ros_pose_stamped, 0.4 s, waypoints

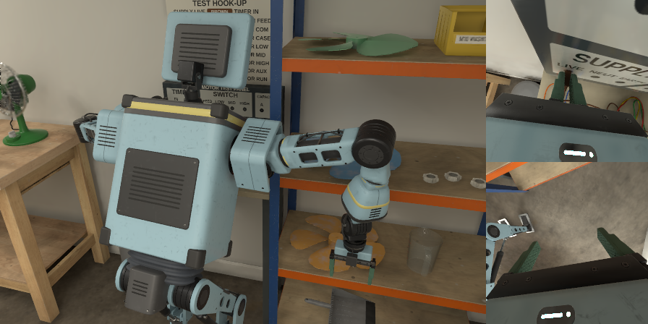R 104 -545 713, 0 -1 -100, 0 -100 1, 110. L 593 384 934, 64 6 -77, 10 -100 0, 11. Base. Camera -915 -597 1611, 83 34 -44, 37 -93 -3
right_pose: {position: {x: 0.1037, y: -0.5452, z: 0.7131}, orientation: {x: 1.000, y: 0.002, z: -0.002, w: 0.006}}
right_gripper: {position: 0.1100}
left_pose: {position: {x: 0.5927, y: 0.3843, z: 0.9342}, orientation: {x: -0.939, y: -0.045, z: -0.340, w: 0.017}}
left_gripper: {position: 0.0107}
base: {forward: 0.0000, left: 0.0000, turn_left: 0.000}

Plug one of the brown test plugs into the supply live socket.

right_pose: {position: {x: 0.1035, y: -0.5454, z: 0.7130}, orientation: {x: 1.000, y: 0.002, z: -0.002, w: 0.006}}
left_pose: {position: {x: 0.5913, y: 0.3826, z: 0.9354}, orientation: {x: -0.940, y: -0.045, z: -0.338, w: 0.015}}
left_gripper: {position: 0.0237}
